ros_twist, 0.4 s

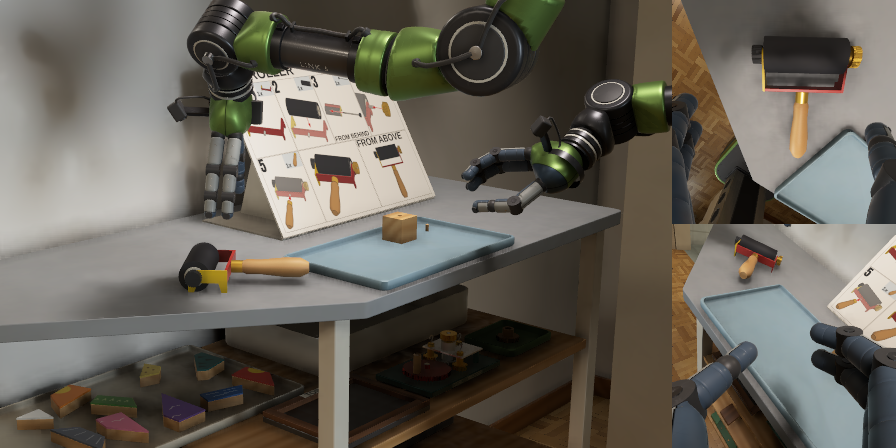R 419 26 117, 74 57 -36, 67 -59 45, 42, tips 0 -30 146, 12 29 147, -12 29 146. L 619 337 132, 4 2 -100, 59 -81 0, 126, tips 0 75 146, 12 -74 147, -12 -74 147. Base. Camera -484 1368 473, 64 -73 -25, -75 -66 1

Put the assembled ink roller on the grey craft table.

right_twist: {linear: {x: 0.000, y: 0.000, z: 0.000}, angular: {x: 0.00, y: 0.00, z: 0.00}}
right_gripper: {position: 0.042}
right_thumb: {thumb_x: 0.000, thumb_y: 0.000, thumb_z: 0.000}
right_index: {index_x: 0.000, index_y: 0.000, index_z: 0.000}
right_middle: {middle_x: 0.000, middle_y: 0.000, middle_z: 0.000}
left_twist: {linear: {x: -0.014, y: -0.001, z: 0.023}, angular: {x: 0.00, y: 0.00, z: 0.00}}
left_gripper: {position: 0.126}
left_thumb: {thumb_x: 0.000, thumb_y: 0.000, thumb_z: 0.000}
left_index: {index_x: 0.000, index_y: 0.000, index_z: 0.000}
left_middle: {middle_x: 0.000, middle_y: 0.000, middle_z: 0.000}
cmd_vel: {linear: {x: 0.000, y: 0.000}, angular: {z: 0.000}}
